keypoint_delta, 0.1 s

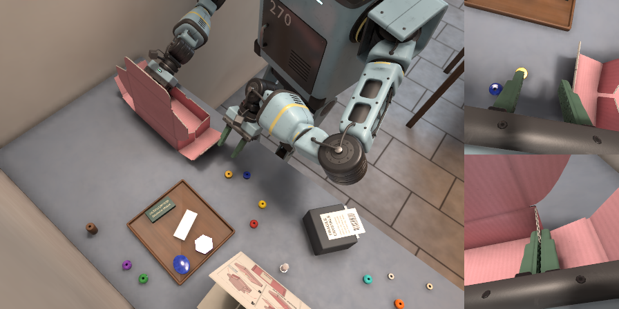R -237 921 774, -60 46 -65, -73 0 68, 2. L 59 870 545, -39 83 -39, -71 0 71, 48. Base. Camera 976, 7 86 51, 100 -8 0

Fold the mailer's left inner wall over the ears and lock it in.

R501507500494497503501497497 L496542495496495496496495496 B500500500
